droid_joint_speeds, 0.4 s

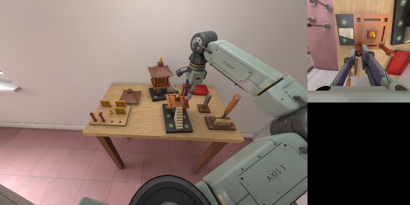R joints 52 106 -73 98 -71 103 -61, 709 -1 190, 0 0 -100, 93 37 0, 15. Torso joints 612. Base. Camera 234 27 547, 69 24 -68, 33 -94 0

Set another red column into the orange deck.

[0.00, 0.00, 0.00, 0.00, 0.00, 0.00, 0.00, 0.78, 0.000, 0.000, 0.000, 0.000]
